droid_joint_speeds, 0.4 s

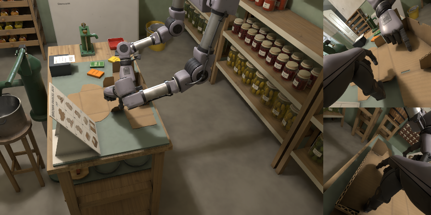R joints -2 -4 75 -144 75 82, 346 -32 825, 0 2 -100, 4 100 2, 74, tips 15 -15 122, 26 103 125, 5 44 74, -11 40 66, -27 38 60. L joints 8 6 69 -130 70 92, 450 109 870, 4 -9 -99, -29 95 -10, 32, tips 15 -14 110, 24 -79 112, 5 -43 75, -11 -40 66, -27 -38 59. Torso joints 620. Base. Camera 588 1114 1726, -26 -71 -66, -95 30 6

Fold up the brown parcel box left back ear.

[0.00, 0.00, -0.01, 0.00, 0.00, 0.00, 0.39, 0.000, 0.000, 0.000, 0.000, 0.000, 0.000, 0.000, 0.000, 0.000, 0.000, 0.000, 0.000, 0.000, 0.000, 0.000, 0.04, 0.20, -0.54, 0.76, -0.10, -0.67, 0.68, -0.004, 0.015, 0.000, 0.000, 0.000, 0.000, 0.000, 0.000, 0.000, 0.000, 0.000, 0.000, 0.000, 0.000, 0.000, 0.001, 0.000, 0.000, 0.000]
